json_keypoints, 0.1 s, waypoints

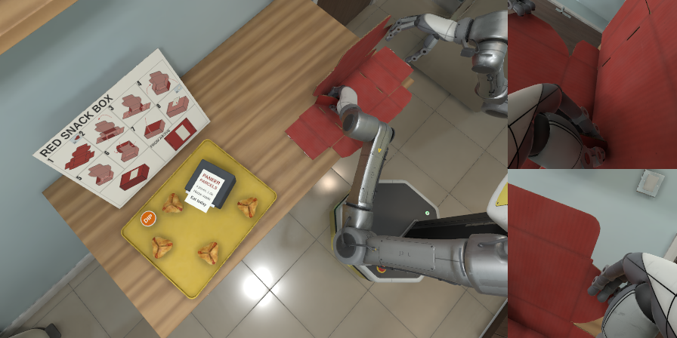R 554 -171 179, 28 29 -91, 96 -5 28, 75, tips 11 5 134, 25 96 136, 7 96 135, -11 97 131. L 600 33 20, 45 4 -89, -41 90 -17, 0, tips 18 -46 132, 24 -61 135, 6 -60 134, -12 -58 131. Base. Camera 460 568 939, 18 -18 -97, -71 -71 0
{"right": {"points": [520.0, -205.7, 288.3, 508.5, -168.0, 165.5, 599.2, -173.0, 191.9], "thumb": [11.2, 5.4, 133.8], "index": [24.9, 96.0, 135.6], "middle": [6.7, 96.3, 135.3], "ring": [-11.3, 96.6, 131.3]}, "left": {"points": [545.8, 27.9, 126.8, 596.0, 41.8, 18.2, 604.2, 23.8, 21.5], "thumb": [17.9, -45.5, 132.5], "index": [23.9, -60.6, 134.8], "middle": [6.2, -59.6, 134.1], "ring": [-11.6, -57.9, 130.6]}, "base": [0.0, 0.0, 0.000]}

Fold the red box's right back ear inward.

{"right": {"points": [521.4, -206.1, 287.5, 509.7, -168.1, 164.8, 600.4, -173.2, 191.0], "thumb": [11.4, 5.0, 133.8], "index": [24.9, 96.2, 135.6], "middle": [6.7, 96.5, 135.4], "ring": [-11.2, 96.8, 131.3]}, "left": {"points": [547.2, 30.5, 109.2, 595.8, 46.8, 0.3, 604.1, 28.8, 3.1], "thumb": [18.0, -51.8, 129.8], "index": [23.5, -54.6, 132.4], "middle": [6.1, -58.0, 133.4], "ring": [-11.5, -56.4, 130.5]}, "base": [0.1, -0.2, 0.000]}
